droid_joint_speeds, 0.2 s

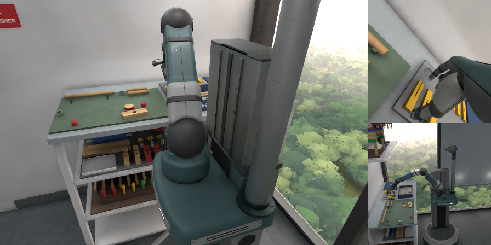R joints 101 36 81 25 -12, -58 -668 57, -13 -1 -99, -2 -100 1, 51, tips 15 1 124, 15 91 125, 7 43 73. Torso joints 472. Base. Camera 221 479 460, -27 -83 -49, -95 31 1

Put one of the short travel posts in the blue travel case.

[0.00, -0.02, 0.00, 0.02, 0.00, 0.47, 0.000, 0.000, 0.000, 0.000, 0.000, 0.000, 0.000, 0.000, 0.000, 0.000, 0.000, 0.000, 0.00]
